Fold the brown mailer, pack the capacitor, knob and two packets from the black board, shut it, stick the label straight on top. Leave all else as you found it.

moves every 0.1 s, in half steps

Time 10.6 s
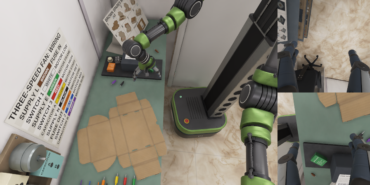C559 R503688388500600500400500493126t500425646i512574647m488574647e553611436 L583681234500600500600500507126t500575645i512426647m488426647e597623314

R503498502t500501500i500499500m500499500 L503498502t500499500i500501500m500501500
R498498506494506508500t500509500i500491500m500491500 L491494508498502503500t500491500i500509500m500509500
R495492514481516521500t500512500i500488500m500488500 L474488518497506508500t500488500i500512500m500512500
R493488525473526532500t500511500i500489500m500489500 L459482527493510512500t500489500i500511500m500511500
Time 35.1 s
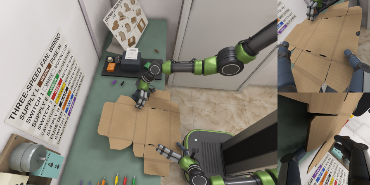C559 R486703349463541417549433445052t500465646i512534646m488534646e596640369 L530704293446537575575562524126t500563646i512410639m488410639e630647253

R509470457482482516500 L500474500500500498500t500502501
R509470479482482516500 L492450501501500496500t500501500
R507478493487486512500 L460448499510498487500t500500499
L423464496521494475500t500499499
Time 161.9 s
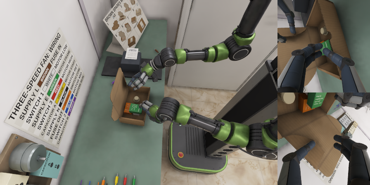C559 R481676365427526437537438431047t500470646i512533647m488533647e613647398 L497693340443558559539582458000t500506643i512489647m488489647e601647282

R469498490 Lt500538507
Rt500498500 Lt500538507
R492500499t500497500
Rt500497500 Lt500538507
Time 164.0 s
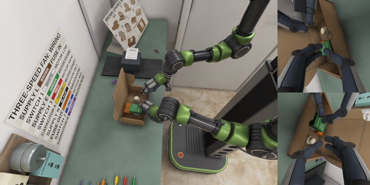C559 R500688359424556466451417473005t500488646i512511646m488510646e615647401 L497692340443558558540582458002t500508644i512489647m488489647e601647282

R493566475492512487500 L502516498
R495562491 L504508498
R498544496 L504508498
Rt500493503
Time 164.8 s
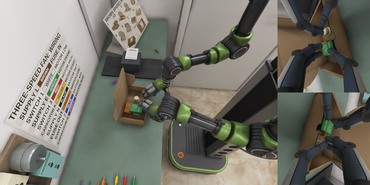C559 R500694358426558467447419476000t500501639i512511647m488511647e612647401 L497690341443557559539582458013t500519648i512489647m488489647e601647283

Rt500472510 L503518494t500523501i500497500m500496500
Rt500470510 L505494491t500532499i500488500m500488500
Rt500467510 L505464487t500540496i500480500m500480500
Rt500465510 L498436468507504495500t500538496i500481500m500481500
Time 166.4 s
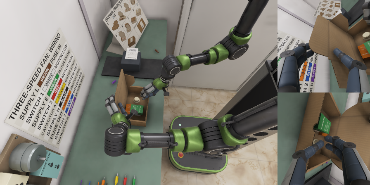C559 R499693357426559467446419476002t500492644i512511647m488511647e611647400 L466661334471521593546589495050t500534646i512467647m488467647e558643286

L508498535482512555500
L510500503479516573500
L513502490476518582500
L514506486474518586500
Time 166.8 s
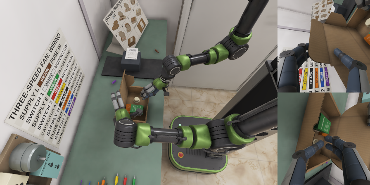C559 R499693357426559467446419476002t500492644i512511647m488511647e611647400 L468661336472520594509598482051t500535646i512466647m488467647e566645287

L514512484472518588500
L514522484471518590500
L514532482472518588500
L512548484476514571500
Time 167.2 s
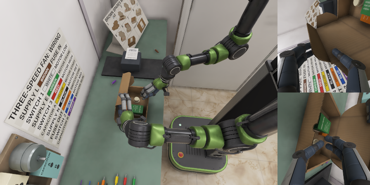C559 R499693357426559467446419476002t500492644i512511647m488511647e611647400 L471663334472521594467590470047t500531645i512465647m488467647e578647287

L506562487484510550500t500504500i500502499
L501568492492504521500t500506501i500504499
L496564497500498498500t500508501i500506499
Lt500509501i500508499
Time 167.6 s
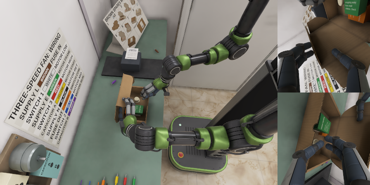C559 R499693357426559467447419476002t500492644i512511647m488511647e611647400 L473672333471521593451581467048t500530645i512462647m488467647e583647287

L494516499501498494500t500509501i500509499
L494478501502498496500t500509501i500510499
L492446501503498490500
L488436503510492469500i500509499
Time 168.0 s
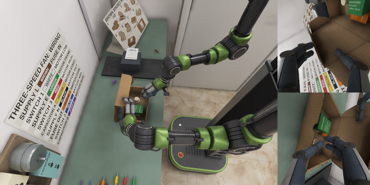C559 R499693357426559467446419476002t500492644i512511647m488511647e611647400 L473668333471521593455583467054t500539646i512467647m488467647e582647287

L486444498516488448500t500497499i500503499m500502499
L481464462517488444500t500491499i500503499m500505499
L478484418515490454500t500487498i500504499m500508499
L480506382509502477500t500489498
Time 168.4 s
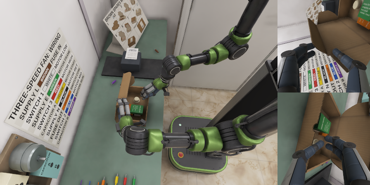C559 R499693357426559467446419476002t500492644i512511647m488511647e611647400 L470662326471521593481594473041t500530645i512471646m488472646e575647286

L484528369502514502500t500502501i500496501m500496501
L493550392494532535500m500494501
L503568429487548562500
L513580460480558583500
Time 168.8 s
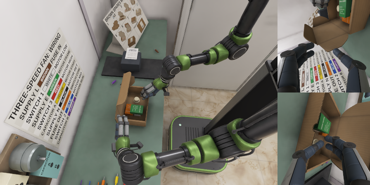C559 R499693357426559467446419476002t500492644i512511647m488511647e611647400 L470670310485519597458588476048t500533646i512467647m488468647e569646282

L515582476475556592500
L510564485478540571500
L505540491487522542500
hold
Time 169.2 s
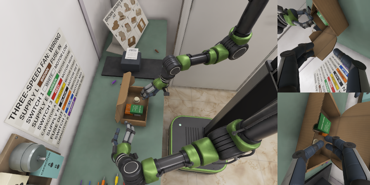C559 R499693357426559467446419476002t500492644i512511647m488511647e611647400 L473678308497525597426565481049t500534646i512467647m488467647e569645281

L498510500497502506500
hold
L496502500
L494502503
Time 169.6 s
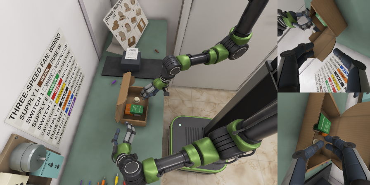C559 R499693357426559467446419476002t500492644i512511647m488511647e611647400 L473679307498526596424562481049t500534646i512467647m488467647e569645281

L472502519500496500500
L448502540500492500500
L459500561500492500500
L493502571500494500500
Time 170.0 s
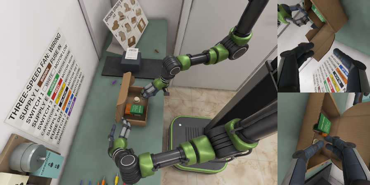C559 R499693357426559467446419476002t500492644i512511647m488511647e611647400 L467679314495526596424562479049t500534646i512467647m488467647e567645282

L529502555500492500500
L554502534500486500500
L563500521500482500500
L565498524500478500500
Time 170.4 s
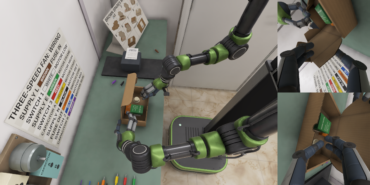C559 R499693357426559467446419476002t500492644i512511647m488511647e611647400 L475679320487527596426561473052t500536646i512467647m488467647e578647285

L557494539502476498500
L547490553502472498500t500497499
L528488563502468500500t500496499
L508488569502464500500t500495499
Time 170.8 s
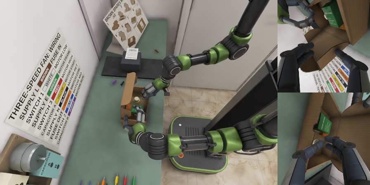C559 R499693357426559467446419476002t500492644i512511647m488511647e611647400 L482678327472527592432562461053t500537646i512467647m488467647e594648288

L488488570502462500500t500494499
L472490570502462500500t500494499
L457494562500468502500t500494500
L446498553500474502500t500496500
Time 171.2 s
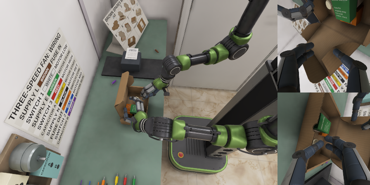C559 R499693357426559467446419476002t500492644i512511647m488511647e611647400 L479676336456527585440562449048t500533645i512467647m488467647e599647286

L454500536500482502500
hold
Lt500501501
Lt500502501
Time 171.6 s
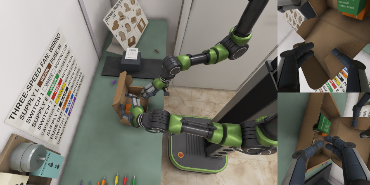C559 R499693357426559467446419476002t500492644i512511647m488511647e611647400 L474676340449526582444562445046t500531645i512467647m488467647e596647286

Lt500503501
hold
L496504498502502500500t500505500i500498500m500498500
L515506478502514500500t500511500i500494500m500494500
L538510451502530498500t500512500
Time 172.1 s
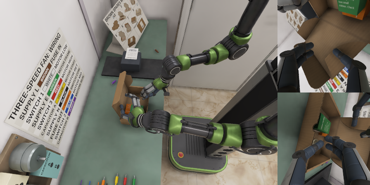C559 R499693357426559467446419476002t500492644i512511647m488511647e611647400 L475676340450526583443562446051t500534645i512465647m488466647e596647286

L539512421500542498500t500511500
L522510403504546498500t500508500
L501504407522532485500
L487500425544510466500t500498500
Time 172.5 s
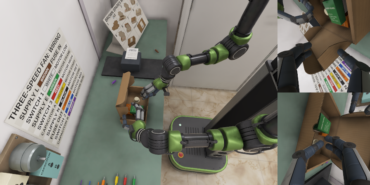C559 R499693357426559467446419476002t500492644i512511647m488511647e611647400 L480677327470524592435565461066t500545645i512461647m488462647e594648288

L482496452562488448500t500495500
L481494474571472435500
L480494486572466427500
L481492492571464423500
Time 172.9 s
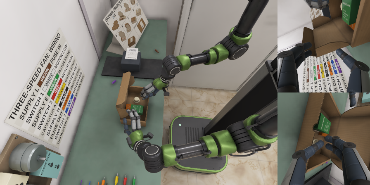C559 R499693357426559467446419476002t500492644i512511647m488511647e611647400 L478676321466503594458589482062t500541645i512461647m488462647e588648287

L481492492571464419500
L479492494571466417500
L479492494570468415500
L477490495568470413500
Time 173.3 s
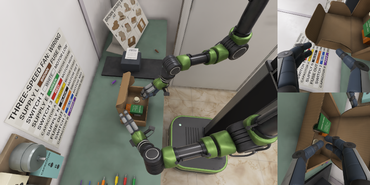C559 R499693357426559467446419476002t500492644i512511647m488511647e611647400 L475674319445487583502599517062t500541645i512461647m488462647e588648287

L477486495568474411500
L477486495566476409500
L475484493563480408500
L473484493561484406500
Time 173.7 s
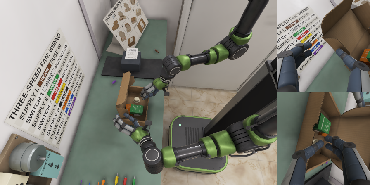C559 R499693357426559467446419476002t500492644i512511647m488511647e611647400 L471671318426492567544569557061t500540645i512461647m488462647e587648287

L471482491559490402500
L471482491556494400500
L471480489554500399500
L469480490550504397500
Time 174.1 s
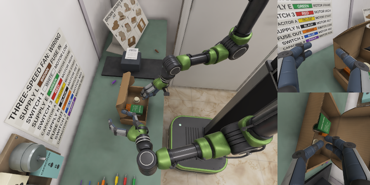C559 R499693357426559467446419476002t500492644i512511647m488511647e611647400 L467668316424513564565516574061t500540645i512461647m488462647e581647286

L468480488544510396500
L468482488540516394500
L468482488535520393500
L469482490532524395500
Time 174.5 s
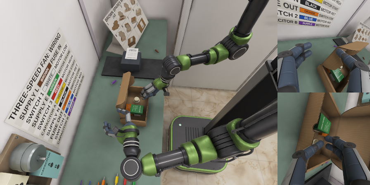C559 R499693357426559467446419476002t500492644i512511647m488511647e611647400 L464665314440533573565467568061t500540645i512461647m488462647e566645282

L475486493523518423500
L485492496513512454500
hold
hold
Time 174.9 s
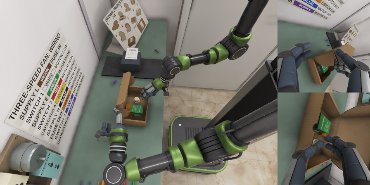C559 R499693357426559467446419476002t500492644i512511647m488511647e611647400 L461663313464543583551435556061t500540645i512461647m488462647e555641279

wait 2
L496504500
hold
L498504518
L503504558
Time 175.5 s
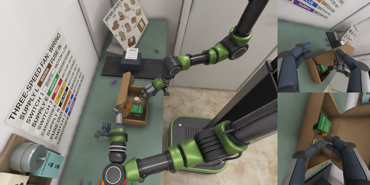C559 R499693357426559467446419476002t500492644i512511647m488511647e611647400 L461663314464543583550434556061t500540645i512461647m488462647e554641279

L510504596
L512502619
L520502614497504508500
L531504589492510521500
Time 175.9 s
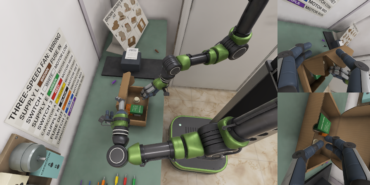C559 R499693357426559467446419476002t500492644i512511647m488511647e611647400 L463663330465544583551435556061t500540645i512461647m488462647e559643284

L541506555486518534500
L548510526483522542500
L549514508481524545500
L550522498479526547500
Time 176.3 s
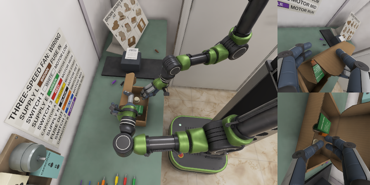C559 R499693357426559467446419476002t500492644i512511647m488511647e611647400 L471664337464543583569452555061t500540645i512461647m488462647e564644286

L548528496479526547500
L544538497479524545500
R502530500 L538544499482522538500t500499500
R502514500 L536548500484520534500
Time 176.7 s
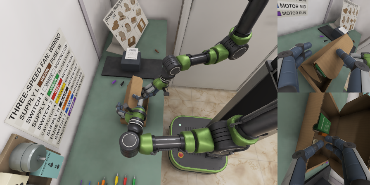C559 R499693357426559467446419476003t500491644i512511647m488511647e611647400 L479669336464543583584478549063t500541645i512461647m488462647e569646286

R507490505 L534550498485518530500
R518464514t500466505 L536552498485516530500
R533450538498498504500 L536552500485516530500t500497500
R551452570498494504500t500481501 L538548501483516530500
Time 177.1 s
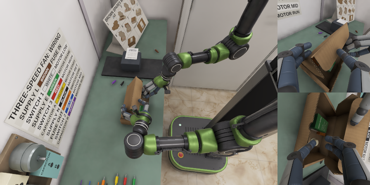C559 R500688358426559467446419476026t500467650i512511647m488510646e614647401 L484676336464542583591496541064t500542645i512461647m488459647e574647287

R562460599499492506500t500499499 L539552503484518532500t500498500m500501500
R568472615497490506500t500524495i500497499m500499499 L535554504482518536500t500496500i500503500m500505500
R567482621497488506500t500533492i500495498m500495498 L529558507482520538500t500493499i500506499m500509499
R563488623498488504500t500531491i500492497m500492497 L521560508481522543500t500490499i500508499m500512499
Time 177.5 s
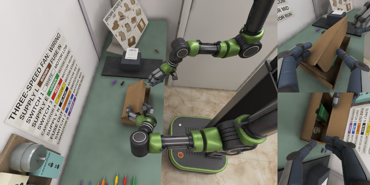C559 R509683373426557463449418475020t500473649i512510646m488510646e628644399 L489683336464543583593515533064t500541645i512462647m488457647e579647287

R553492606498490504500t500518494m500494498 L515554508482520536500t500492499m500510499
R534496568t500507497 L511540505487514524500t500495500i500501500m500508500
R518498534t500494504i500506503m500507503 Lt500499500i500498500m500506500
Rt500493504 Li500496500m500505500
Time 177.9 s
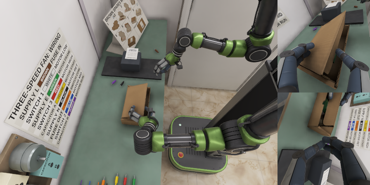C559 R517681388427555458452416473000t500494642i512505644m488505644e634642391 L492690337464543583591536521059t500539645i512468646m488458646e581647287

Ri500506502 Lt500501500m500504500
Li500497500
Rt500499500m500501500 L498504502i500497501m500504501
Lt500497500i500499500m500505500
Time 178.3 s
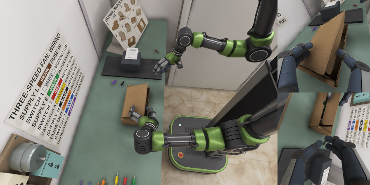C559 R518681389427555458452416473006t500488646i512511646m488511647e634642390 L492690337464543583591537520064t500542645i512464646m488457646e581647287

Lt500493500i500502500m500509500
R498502500 Lt500490499i500505499m500512499
Li500505500
R498502500 Lt500493499i500503500m500510500
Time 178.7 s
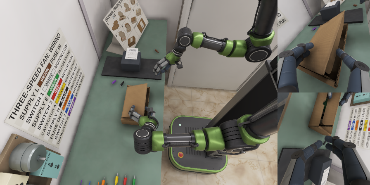C559 R517681389427555458452416473006t500488645i512511646m488511647e634642391 L492690337464543583591537520060t500539645i512467646m488457646e581647287

Lt500497500i500499500m500507500
Lt500499500i500497500m500506500
Li500496500m500505500
Lt500500501
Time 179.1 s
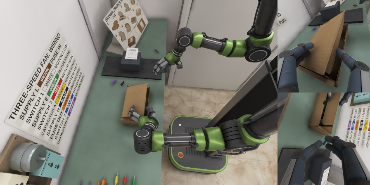C559 R517681389427555458452416473006t500488645i512511646m488511647e634642391 L492690337464543583591537520061t500540645i512466646m488457646e581647287

Li500497501m500504501
hold
Lt500497499i500500501m500507500
R501500506500498500500t500497500i500504500m500503500 L498504502t500493499i500504500m500510500
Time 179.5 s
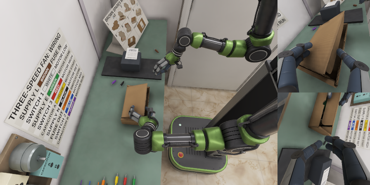C559 R517681389427555458452416473006t500488645i512511646m488511647e634642391 L492690337465543583591536520064t500542646i512463647m488457647e581647287

R492492547502486498500t500489500i500512500m500511500 L505504511502494496500t500490498i500506499m500512499
R483484597499472494500t500489500i500511500 L513504521505490489500t500491499m500510500
R477476640496456497500 L515504526513482472500t500495500i500501500m500509500
R475472660490446501500 L513506527519474455500t500499500i500498500m500508500
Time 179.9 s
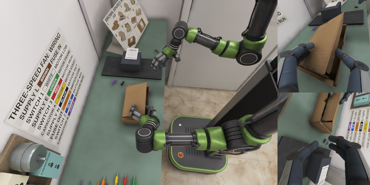C559 R515680400434556450455417468026t500478645i512521646m488521647e622645388 L493690339463543582591532525058t500538645i512468646m488456647e583648287

R468478667487440506500 L509514521524470445500t500501500i500496500m500507500
R458488666487440510500 L506522515525470443500i500496500m500507500
R447500660488446514500 L503524508521478455500
R436512651488454516500 Lt500493500i500501500m500512500
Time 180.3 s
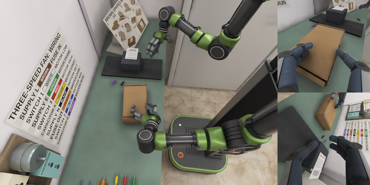C559 R509678426452548427470413462028t500476645i512522646m488522647e595647404 L494692342462543582591504540062t500540645i512464646m488456646e583648287

R429520644488460516500 Lt500500501i500497500m500505500
R426526634490466517500 Lm500505500
R445520597494476513500 Lm500506500
R468510554 Lm500507501
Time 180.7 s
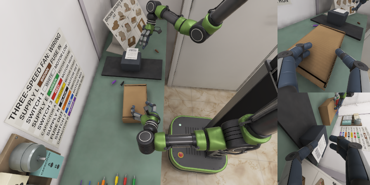C559 R498681448464539415486408464029t500476645i512522646m488522647e575639426 L493692342461542582591500542062t500539646i512462646m488457646e583647287

Lm500508501
Lm500509501
hold
L504512502501498490500m500510500
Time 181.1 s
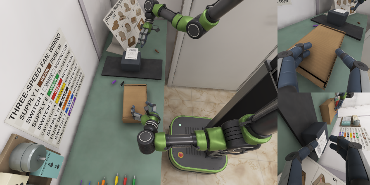C559 R496682450466538414488408464029t500476645i512522646m488522647e572637429 L493692342461542582591501542063t500540646i512462646m488457647e583647287

Lm500511500
R502500498 Lm500512500
L506514501m500512500
R502498498 L502500498500500500500m500513500
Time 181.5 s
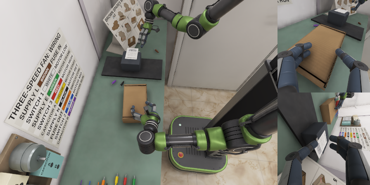C559 R496682450466538414488408463029t500476645i512522646m488522647e572637429 L493692342461542582590500543062t500540646i512462646m488458647e583648287

R500498500 Lm500513500
Lm500513500
L500498500m500509499
Lm500504499
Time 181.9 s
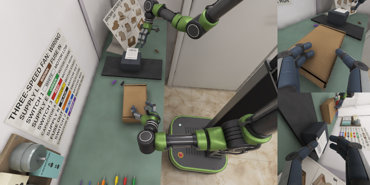C559 R496682450466538414488408463029t500476645i512522646m488522647e572637429 L493692342461542582590501543057t500540646i512462646m488468647e584648287

R504498498 L502500500m500501500
R505498495 L506504499501500494500m500496500
R502500500498498502500 L510508499501498490500m500492501
R483508522497494504500 L510508499m500491500
